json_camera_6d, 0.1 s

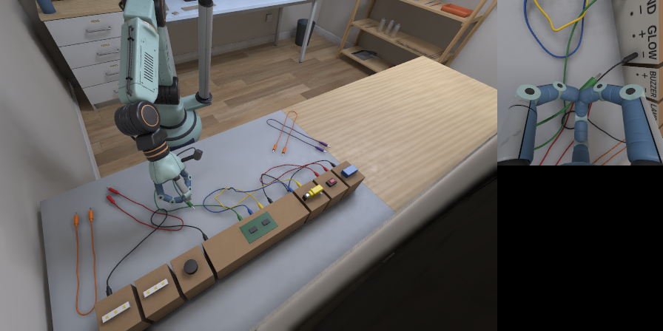R -182 98 647, 30 83 48, -28 55 -79, 2, tips 0 -9 132, 7 4 129, -7 6 133. Base. Camera 636, 6 -63 -78
{"arm": {"position": [-0.182, 0.098, 0.647], "rotation": [0.913, -0.102, -0.394, -0.277, 0.553, -0.786], "gripper": 0.002, "thumb": [0.000, -0.009, 0.132], "index": [0.007, 0.004, 0.129], "middle": [-0.007, 0.006, 0.133]}, "base": [0.000, 0.000, 0.000]}

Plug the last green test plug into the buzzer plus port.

{"arm": {"position": [-0.178, 0.138, 0.620], "rotation": [0.856, -0.038, -0.516, -0.436, 0.482, -0.760], "gripper": 0.000, "thumb": [0.000, -0.002, 0.128], "index": [0.003, 0.002, 0.127], "middle": [0.002, -0.001, 0.125]}, "base": [0.000, 0.000, 0.000]}
